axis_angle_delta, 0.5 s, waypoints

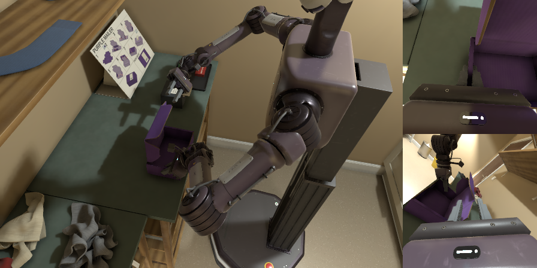R 524 -111 1008, 3 99 -10, 60 6 80, 35. L 468 146 847, 68 3 -74, 5 -100 0, 9. Base. Camera 185 756 1823, 15 -64 -75, -96 -27 4

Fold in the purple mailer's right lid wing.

right position: 2.3 -2.2 -1.6; rotation: -0.39 0.89 -0.23 37.1; gripper: 4.6
left position: -0.1 0.1 -0.5; rotation: -0.24 0.89 -0.39 0.6; gripper: 0.5
base: 0.0 0.0 0.0
